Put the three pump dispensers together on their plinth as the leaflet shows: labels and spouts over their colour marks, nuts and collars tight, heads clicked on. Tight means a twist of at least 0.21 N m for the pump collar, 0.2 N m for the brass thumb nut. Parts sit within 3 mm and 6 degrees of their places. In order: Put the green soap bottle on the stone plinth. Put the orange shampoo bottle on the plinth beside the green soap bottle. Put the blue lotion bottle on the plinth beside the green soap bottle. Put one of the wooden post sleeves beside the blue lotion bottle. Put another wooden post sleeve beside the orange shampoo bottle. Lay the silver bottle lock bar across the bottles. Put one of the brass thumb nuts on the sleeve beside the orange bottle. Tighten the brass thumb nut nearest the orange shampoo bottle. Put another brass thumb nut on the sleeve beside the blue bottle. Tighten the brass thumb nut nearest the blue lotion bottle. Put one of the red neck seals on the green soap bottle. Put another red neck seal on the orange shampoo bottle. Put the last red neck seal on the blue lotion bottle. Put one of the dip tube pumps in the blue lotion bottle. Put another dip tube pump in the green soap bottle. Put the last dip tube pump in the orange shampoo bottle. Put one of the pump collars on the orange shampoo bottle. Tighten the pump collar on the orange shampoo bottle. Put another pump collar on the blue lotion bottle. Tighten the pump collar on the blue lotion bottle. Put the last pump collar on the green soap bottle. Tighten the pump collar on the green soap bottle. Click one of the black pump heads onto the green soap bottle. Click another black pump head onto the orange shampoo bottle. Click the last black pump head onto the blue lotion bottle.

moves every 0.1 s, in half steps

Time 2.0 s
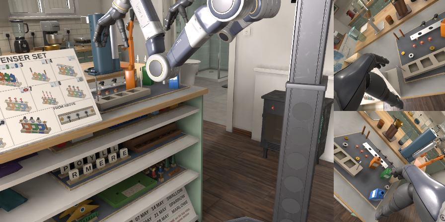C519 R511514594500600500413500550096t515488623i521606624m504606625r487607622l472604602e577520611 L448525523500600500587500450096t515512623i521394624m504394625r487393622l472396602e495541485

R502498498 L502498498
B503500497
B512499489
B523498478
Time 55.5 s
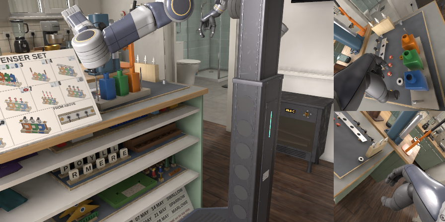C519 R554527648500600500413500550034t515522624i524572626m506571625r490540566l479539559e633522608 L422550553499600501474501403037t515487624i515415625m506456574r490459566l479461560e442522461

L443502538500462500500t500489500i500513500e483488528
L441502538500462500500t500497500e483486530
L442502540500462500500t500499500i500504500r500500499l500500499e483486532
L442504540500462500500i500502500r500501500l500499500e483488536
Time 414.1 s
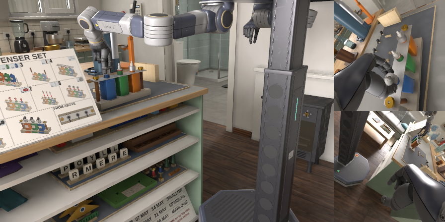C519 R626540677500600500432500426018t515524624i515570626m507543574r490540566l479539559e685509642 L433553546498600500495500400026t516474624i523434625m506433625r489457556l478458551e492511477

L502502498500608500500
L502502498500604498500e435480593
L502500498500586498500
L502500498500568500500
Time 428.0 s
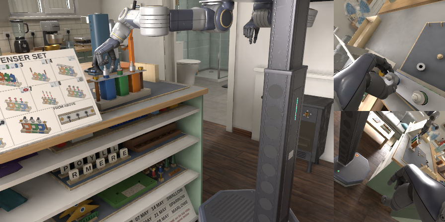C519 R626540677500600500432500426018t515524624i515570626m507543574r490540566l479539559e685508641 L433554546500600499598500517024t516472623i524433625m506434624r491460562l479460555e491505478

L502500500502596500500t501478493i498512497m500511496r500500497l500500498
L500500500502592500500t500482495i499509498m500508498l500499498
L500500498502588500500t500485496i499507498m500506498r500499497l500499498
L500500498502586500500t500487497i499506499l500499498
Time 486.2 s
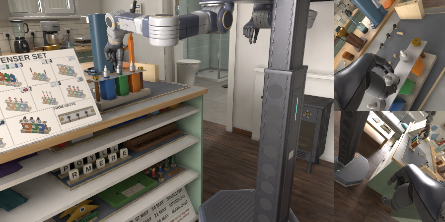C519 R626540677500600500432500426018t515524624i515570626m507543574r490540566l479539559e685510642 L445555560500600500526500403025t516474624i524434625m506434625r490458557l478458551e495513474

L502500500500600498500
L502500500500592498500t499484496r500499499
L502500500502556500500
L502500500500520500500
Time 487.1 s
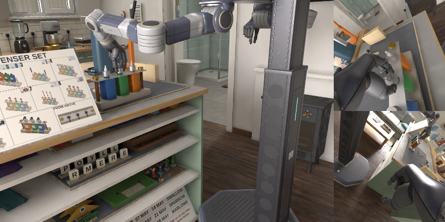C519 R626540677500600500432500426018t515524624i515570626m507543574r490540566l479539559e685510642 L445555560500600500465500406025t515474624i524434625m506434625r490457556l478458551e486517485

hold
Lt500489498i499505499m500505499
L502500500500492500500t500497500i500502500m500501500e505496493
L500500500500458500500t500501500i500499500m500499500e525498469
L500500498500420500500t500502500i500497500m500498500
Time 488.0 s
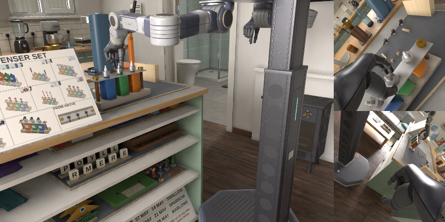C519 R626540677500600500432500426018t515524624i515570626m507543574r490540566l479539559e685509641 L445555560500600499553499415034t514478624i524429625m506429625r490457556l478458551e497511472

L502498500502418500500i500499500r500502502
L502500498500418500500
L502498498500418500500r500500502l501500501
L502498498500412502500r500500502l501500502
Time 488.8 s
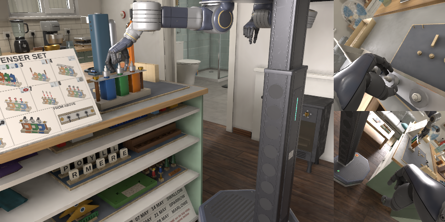C519 R626540677500600500432500426018t515524624i515570626m507543574r490540566l479539559e685509642 L445555560500600501594500533034t515478624i523429625m506429625r490460563l478461558e483501488

L502500498498400498500i500504500l501501503e451468597
L502500498498432500500t500499500i500504500m500505500e472454569
L502498496498472500500t500494498i500501499m500501499e491466533
Lt502484496i499505499m499506498r500499498l500500498
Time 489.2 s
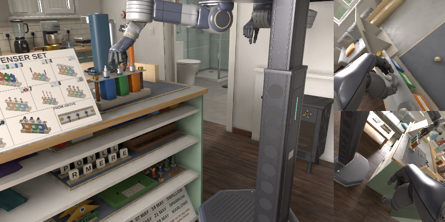C519 R626540678500600500432500426018t515524624i515570626m507543574r490540566l479539559e685509641 L445555560499600500574501567028t515475624i524433625m507432625r490460566l479461560e477494502

L502498496t503475492i499509497m499509496r500500497
L500498498500530498500t503476492i498511497m499511495l501500497
L500498498500568498500t502479493i499510497m500510496r500500497e528490441
L502498496502590500500t501485496i499507499m500507498r500500497l501499497
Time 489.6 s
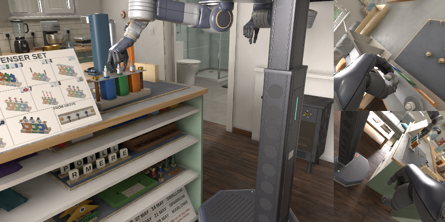C519 R626540678500600500432500426018t515524624i515570626m507543574r490540566l479539559e685509641 L445555560501600499592500540025t516472624i524433625m506433624r490460562l479461556e479493496

L502498496502594500500t501483495i499508498m500507498
L500498498500594500500t501482494m500508497r500500497l500500498
L500500500500594500500t500480494i499511497m500510497l500500498
L500500500502590500500t500481495i499510498r500499497l500500498e554522439
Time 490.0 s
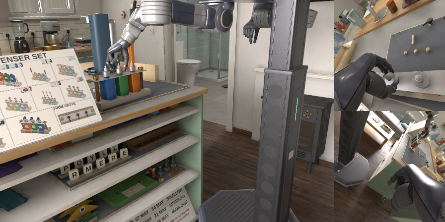C519 R626540677500600500432500426018t515524624i515570626m507543574r490540566l479539559e685509641 L445555560501600499596499471025t516473624i524433625m506433625r490460559l479460554e491496479

L500498500502586500500t500482495m500509497l500499498
L500498498502566502500t500482495i498508498r500499498l500499498
L500498498504532502500t499484496m500507498r500499498e515512487
Lt499486496i499507498m500506498l500499499
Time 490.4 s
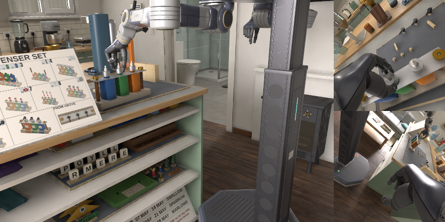C519 R626540677500600500432500426018t515524624i515570626m507543574r490540566l479539559e685509642 L445555560500600500578500438025t516473624i523433625m506433625r490459557l478459551e497500472

Li499506498r499499499
Lt498488497i500505499m500505498r499498499
Lt499481495i499508498m500508497r500499500
L500498498500500500500t501472490i498513496m500512495
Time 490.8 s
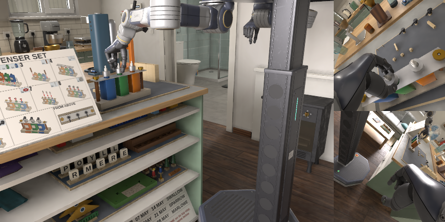C519 R626540677500600500432500426018t515524624i515570626m507543574r490540566l479539559e685509642 L445555560500600500579500438025t515473624i524434625m506433625r490457556l478459551e498500472

L500498498500514500500i498513496
L500500498500538500500i498514496m500513495
L500498500500554500500
L500498500500560500500t500473491i498513496
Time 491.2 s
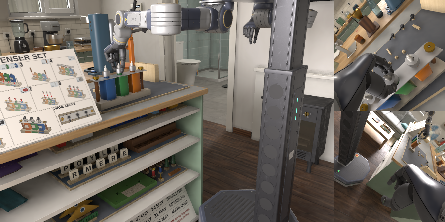C519 R626540677500600500432500426018t515524624i515570626m507543574r490540566l479539559e685509642 L445555560500600499558500418024t516473624i524434625m506434625r490457556l478458551e498504471

L500498500502562500500t499474491m500512495
L502498500502562500500t498475492i499512497m500510496e483532516
L502498500500562500500t496477493i499511497
L504498500500564500500m500509497
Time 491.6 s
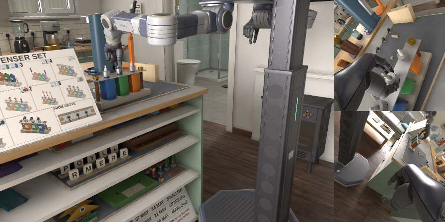C519 R626540677500600500432500426018t515524624i515570626m507543574r490540566l479539559e684510642 L444555560500600500516500401024t520473625i523433625m506434625r490457556l478458551e495511474

L504498500502550500500t492479493m500508497
L500498500500524500500t491480493i499510497
L500500500t489482494
L500500500500502500500t488482494i499509497
Lm501508497
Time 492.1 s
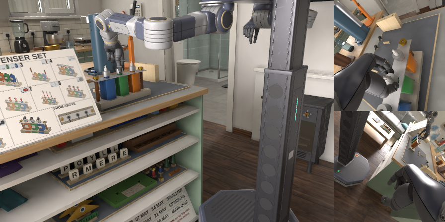C519 R626540677500600500432500426018t515524624i515570626m507543574r490540566l479539559e685510642 L445555560500600500500500400023t521472624i524434625m505434625r490457556l478458551e492514477

Lt487481493
Lt494490498i499504499m501504499
Lt500499500i500499500m499500500
Lt500501500i500498500m500498500
Lt499502500i500497500m500497500
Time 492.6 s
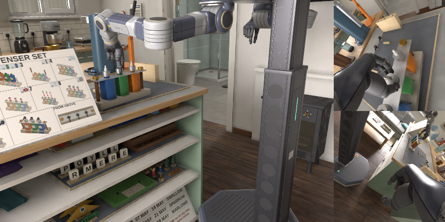C519 R626540677500600500432500426018t515524624i515570626m507543574r490540566l479539559e685510642 L445555561500600500499500400026t523474625i524433625m505433625r490457556l478458551e492514477

L500490498t498503500i500496500m500496500
L502476498t497505499i500495500m500495500r500501502l500501501e498480500
L498456504500498500500t495504499r500503503l501503503
L493438513500492500500t495503499m501498500r500502506l501502505
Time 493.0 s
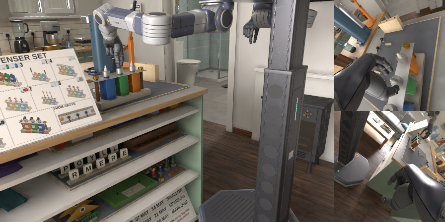C519 R626540677500600500432500426018t515524624i515570626m507543574r490540566l479539559e685509642 L444548561500600500500500400037t519479624i524428625m505428625r490460558l479461553e491510478

L483442534500484500500t496501500r500501504
L470462559500474500500r500500503e467462537
L459486578500466500500r500500502l500500502e463462550
L456504585500464500500t499499500r500500502e461474556
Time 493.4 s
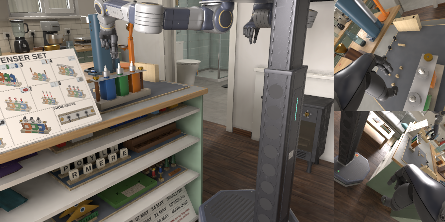C519 R626541677500600500432500426018t515524624i515570626m507543574r490540566l479539559e685509642 L437542575501600500521500402038t516480624i524428625m506428625r490460563l479461557e485502485

L456518587500462502500r500500502l500500502e462486562
L456524587500462502500r500500502l500500502e464480568
L456534585500462502500r500500502e465488576
L456536585500462502500e469492579
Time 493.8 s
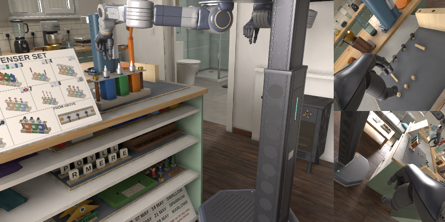C519 R626540677500600500432500426018t515524624i515570626m507543574r490540566l479539559e685509641 L427547594501600499547499412037t515479624i524428625m506428625r490460565l478461559e476499501

L456542585500462502500e472498587
L456544585500462502500e477502595
L456548583502464502500e482510600
L456552581500464502500e490514607
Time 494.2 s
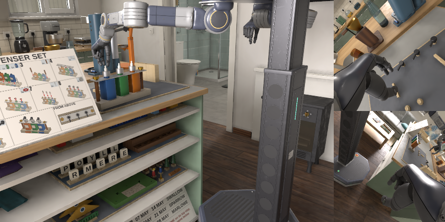C519 R626540678500600500432500426018t515524624i515570626m507543574r490540566l479539559e685509641 L417557613501600500569499428037t515479624i524428625m506428625r490460565l478461559e471499521

L457556578500464502500
L459562576500466502500
L464566566500470502500
L473566553500476502500
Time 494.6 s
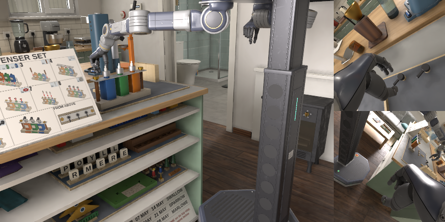C519 R626540678500600500432500426018t515524624i515570626m507543574r490540566l479539559e685509641 L409570629501600500584499446037t515479624i524428625m506428625r490460565l478461559e473506546

L481562532500484504500
L493554511500492502500
L498542498
L499534494
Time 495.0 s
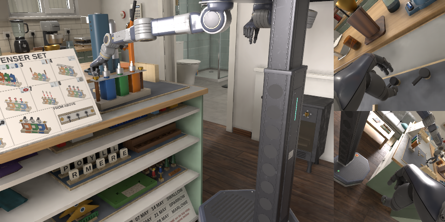C519 R626540678500600500432500426018t515524624i515570626m507543574r490540566l479539559e685509641 L407581633501600500587500451037t515479624i524428625m506428625r490460565l478461559e477514557

L501524494
L502512498
L502502498
hold
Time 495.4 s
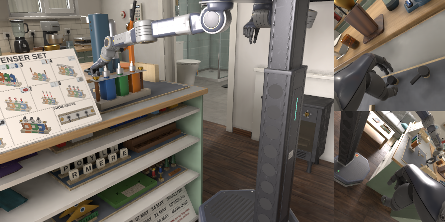C519 R626540678500600500432500426018t515524624i515570626m507543574r490540566l479539559e685509641 L407583633500600500587500451037t515479624i524428625m506428625r490460565l478461559e477516558

hold
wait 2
L501498494
hold
hold
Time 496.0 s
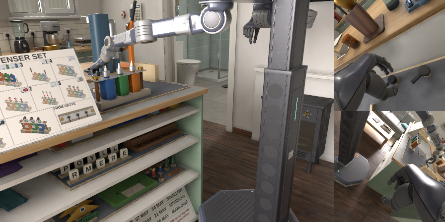C519 R626540678500600500432500426018t515524624i515570626m507543574r490540566l479539559e685509641 L407583632500600500587500451037t515479624i524428625m506428625r490460565l478461559e477516557

hold
L504498498
L506498497t500496500i500502500m500503500
Li500503500m500504500
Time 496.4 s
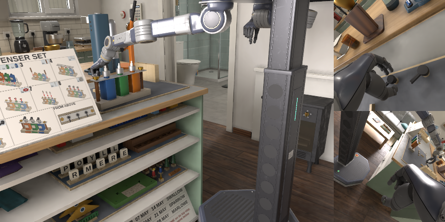C519 R626540678500600500432500426018t515524624i515570626m507543574r490540566l479539559e685509641 L408583632500600500587500451034t515478624i524429625m506429625r490460565l478461559e477516557

L502498496500498502500t500496500m500504500
Lt500496500i500503500m500504500
L502498498500500500500i500503500m500504500
Lt500497500i500503500m500504500
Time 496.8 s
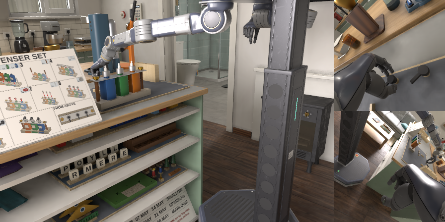C519 R626540678500600500432500426018t515524624i515570626m507543574r490540566l479539559e685509641 L408583632500600500587500451025t515473624i524432625m506434625r490460565l478461559e476515557

Lt500497500i500503500m500504500
Lt500497500i500503500m500504500
Lt500496500i500503500m500504500
Lt500501500i500503500m500499500
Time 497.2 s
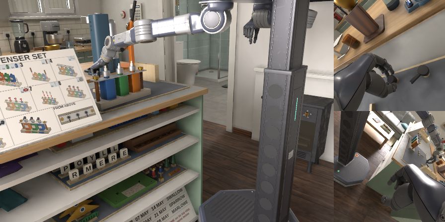C519 R626540678500600500432500426018t515524624i515570626m507543574r490540566l479539559e685509641 L408583632500600500587500451020t516471624i524436625m506437626r490460565l478461559e477515557

Li500503501m500499500
Li500503501
Li500504500
Lt500497499i500502499m500501499
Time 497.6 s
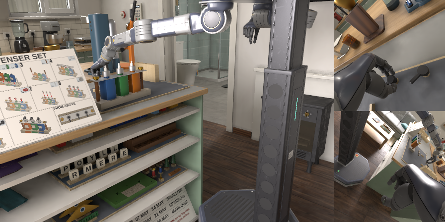C519 R626540678500600500432500426018t515524624i515570626m507543574r490540566l479539559e685509641 L408583632500600500587500451021t515473624i524438626m506436625r490460565l478461559e477515557

Lt500491498i499504498m500504498r500500499l500500499
Lt500490498i499504498m500505498r500500497l501500497
L502496496t501490498i499505499
L500484496t501489497i499506498m500505498r500500497e500484502
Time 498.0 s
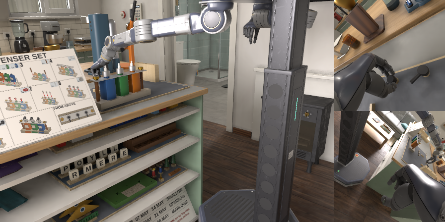C519 R626540678500600500432500426018t515524624i515570626m507543574r490540566l479539559e685509641 L408583632500600500587500451017t515470624i524439625m506437625r491460563l479461556e476515557

L501466494500502500500t501487496i499507498m500506498r500500497l501499498e495474492
L507446485500510500500l501499498
L514436475500518500500i499508498m500507498r500500497l500500498
L518436462500526500500t501486496m500508497r499500497l500500498
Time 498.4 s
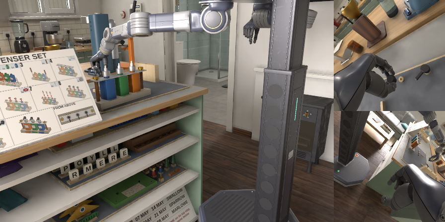C519 R626540678500600500432500426018t515524624i515570626m507543574r490540566l479539559e685509641 L409573630499600500584500445016t515469624i524439625m506437625r491460560l479460554e473508550

L524444456500534500500t502484495i498509497m500509497l500500498
L524452454500536498500t502482494i498510496m499509496r500499498l500499498
L524458454500536498500t502481494m499510496
Re498500504 L524462454500538498500r500499499l500499499e498492438
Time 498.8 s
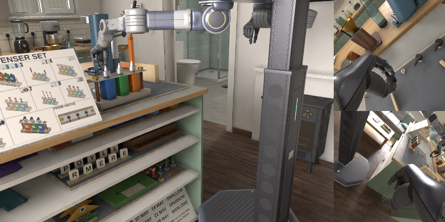C519 R626540677500600500432500426018t515524624i515570626m507543574r490540566l479539559e685509641 L414561619499600499564500423016t515470624i524440625m506438625r491459557l479460552e471505533

L526464453500538498500r499499499l500499499
L526464453500538498500
L523466452502536498500
L523470452502536498500t502480493i498509497m500509496r500498499
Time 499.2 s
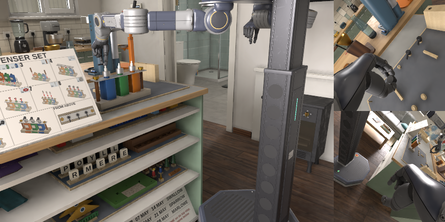C519 R626540677500600500432500426018t515524624i515570626m507543574r490540566l479539559e685509641 L419554609500600500541500409016t515470624i524440625m506438625r490459557l478459551e471505521

L524472454500536498500
L526472455500536498500
L526472453500536498500e505500471
L524474454500538500500e504496478
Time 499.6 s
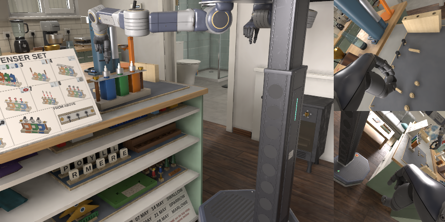C519 R626540678500600500432500426018t515524624i515570626m507543574r490540566l479539559e685509641 L425548599500600500514500401016t515469624i524440625m506438625r490457556l478459551e472506513

L524474454500538500500e502498482
L526476453500536498500e503500486
L524476454500536498500e501498488
L524478454500536498500e501496490
